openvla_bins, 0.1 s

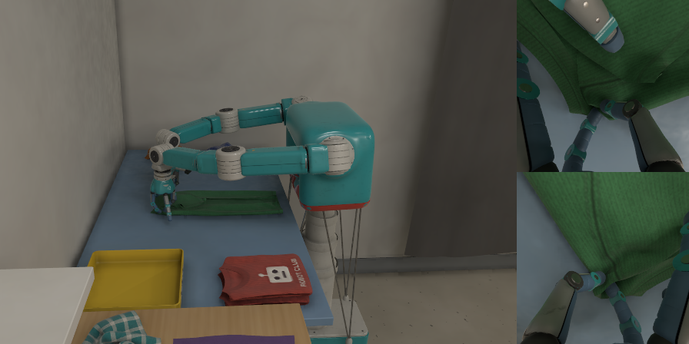R -353 76 1787, -7 92 38, -90 10 -42, 1, tips 0 -5 122, 97 0 107, 0 10 123, -98 0 106. L -343 137 1644, -7 93 37, 90 -9 42, 1, tips 0 5 122, 99 0 106, 0 -9 123, -98 0 106. Base. Camera 786, 4 -92 -38

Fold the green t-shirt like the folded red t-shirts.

129 123 126 127 127 130 0 128 128 128 128 128 128 128 128 128 128 128 128 129 123 126 127 127 130 0 128 128 128 128 128 128 128 128 128 128 128 128 128 128 128
